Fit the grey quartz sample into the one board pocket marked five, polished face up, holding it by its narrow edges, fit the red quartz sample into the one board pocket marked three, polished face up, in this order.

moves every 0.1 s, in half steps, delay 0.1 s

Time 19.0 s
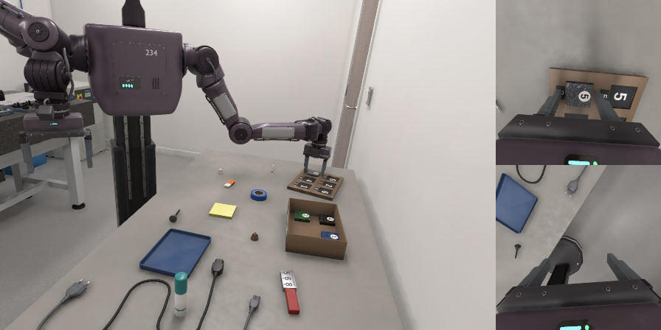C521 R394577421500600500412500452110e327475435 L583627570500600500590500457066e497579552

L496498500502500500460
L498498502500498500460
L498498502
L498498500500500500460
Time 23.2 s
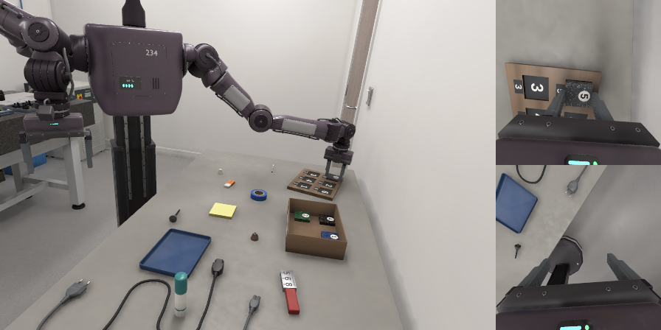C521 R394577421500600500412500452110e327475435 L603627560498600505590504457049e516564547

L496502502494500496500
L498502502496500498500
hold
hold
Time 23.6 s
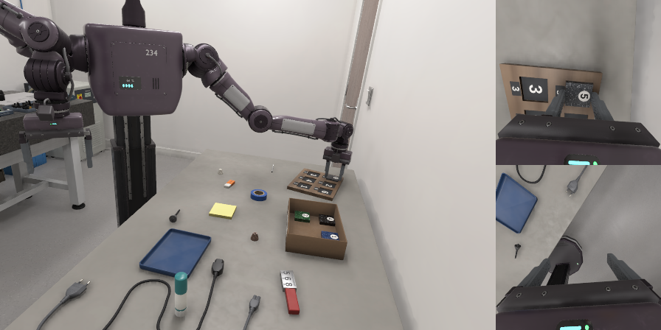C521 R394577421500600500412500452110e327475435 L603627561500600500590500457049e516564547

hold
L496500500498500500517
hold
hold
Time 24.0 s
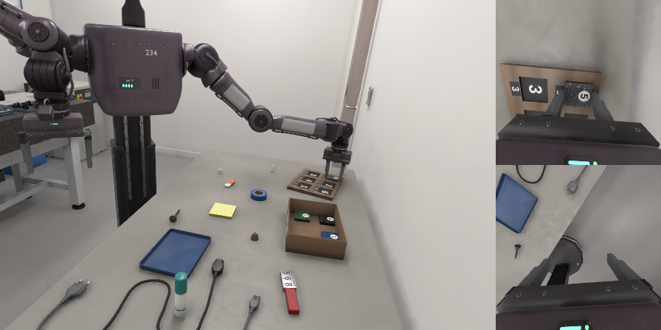C521 R394577421500600500412500452110e327475435 L603627561500600500590500457049e515564547

hold
hold
L498498502
L498490502
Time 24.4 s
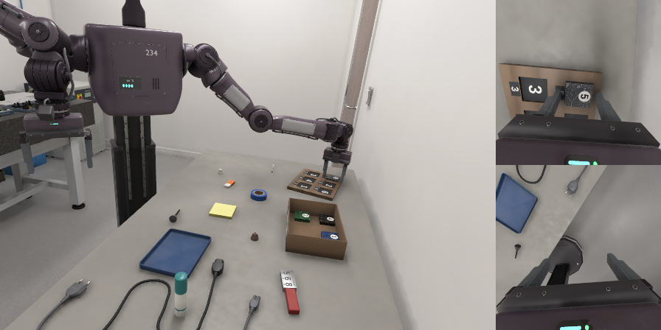C521 R394577421500600500412500452110e327475435 L603628561499600500590500457066e515564547

L498474500
L493460488500500500460
L483450465500498500460
L473456438500496500460
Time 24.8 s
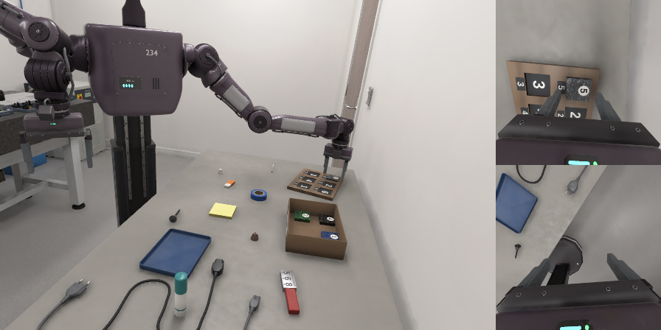C521 R394577422500600500412500452110e327475435 L602620557500600500590500457066e514566547

L466470418500494500500
L463482406500494500500
L465484406500494500460
L465484406498492500460
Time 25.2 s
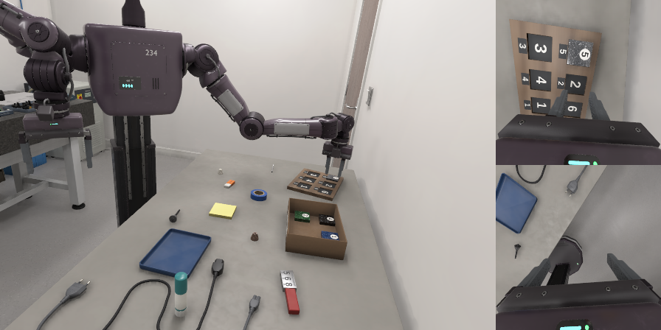C521 R394577421500600500412500452110e327475435 L594615535500600500592500462026e508572543

L463484406498492500500
L463484406498494500500
L463484406500494500500
L463484406500494500500
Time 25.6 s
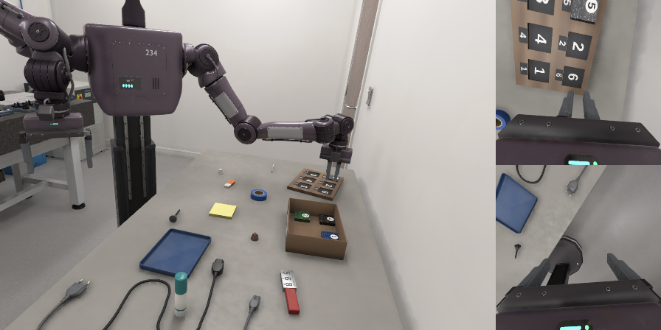C521 R394577421500600500412500452110e327475435 L586612514501600500594500467000e505574539

L463488406498494500500
L463490406498494500500
L465488406498494500500
L465490406500494500500
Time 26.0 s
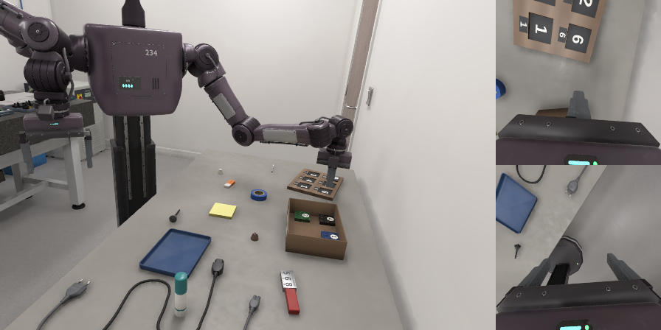C521 R394577421500600500412500452110e327475435 L579610496501600500596499471000e504574533

L463494406500492500500
L463496408498492500500
L463496408498494500500
L463496406500494500500
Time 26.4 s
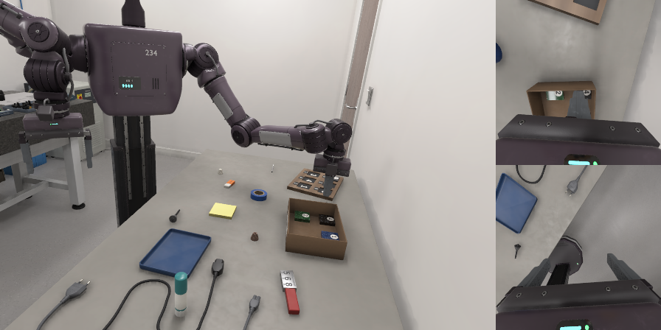C521 R394577421500600500412500452110e327475435 L571609472500600500597500477000e503572524

L463498406500494500500
L463498406498494500500
L463498408498494500500
L465496408500494500500
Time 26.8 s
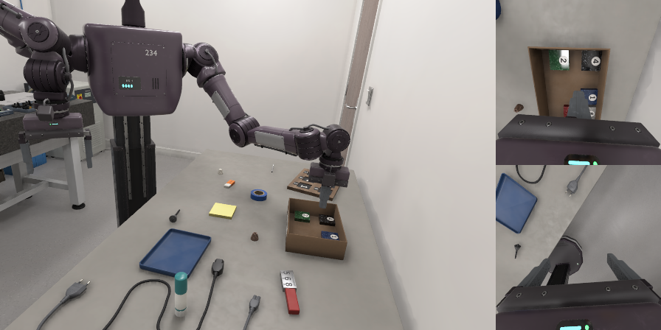C521 R394577421500600500412500452110e327475435 L564610454500600500598500481000e501568511

L465496410500494500500
L471498428498494498500
L481498457
L491498481
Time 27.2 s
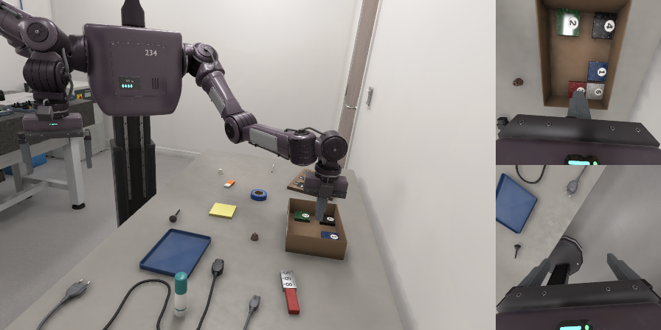C521 R394577421500600500412500452110e327475435 L558609438501600500599499485000e498562500

L495498490
R500498504 L498498496
L498498498
hold
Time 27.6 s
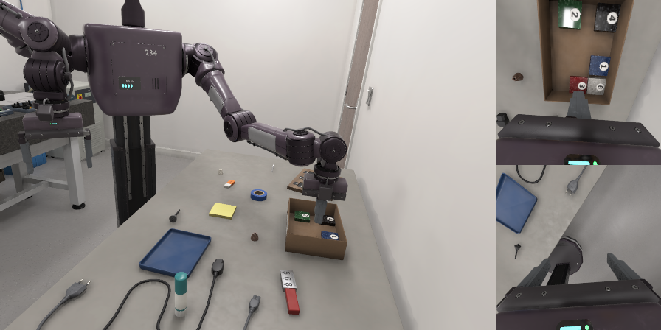C521 R394577421500600500412500452110e327475435 L557609436501600499599499485000e497561498

hold
L498498504500498500500
hold
hold
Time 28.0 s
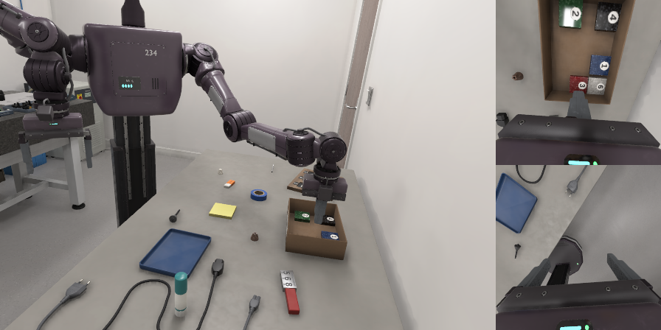C521 R394577421500600500412500452110e327475435 L557609436501600500599499486000e497561498

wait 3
L500496504
hold
L500498504
hold
hold
L496510498
